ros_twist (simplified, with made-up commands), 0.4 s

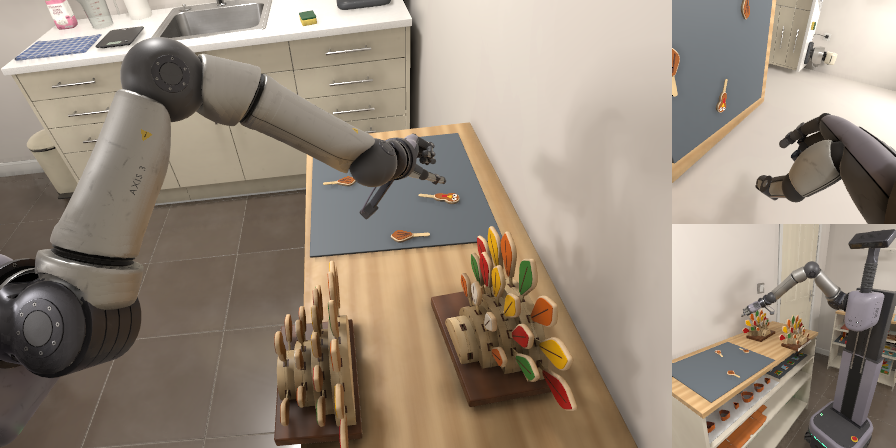R 535 -514 226, 33 -71 -62, 93 36 8, 27, tips 12 12 104, 12 67 105, 6 37 62, -9 34 55. Base. Camera -141 -539 712, 71 24 -67, 22 -97 -11

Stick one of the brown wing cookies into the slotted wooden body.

twist: {linear: {x: 0.107, y: 0.034, z: -0.107}, angular: {x: 0.13, y: 0.19, z: 0.03}}
gripper: {position: 0.028}
thumb: {thumb_x: 0.000, thumb_y: 0.000, thumb_z: 0.000}
index: {index_x: 0.000, index_y: 0.000, index_z: 0.000}
middle: {middle_x: 0.000, middle_y: 0.000, middle_z: 0.000}
ring: {ring_x: 0.000, ring_y: 0.000, ring_z: 0.000}
cmd_vel: {linear: {x: 0.000, y: 0.000}, angular: {z: 0.000}}
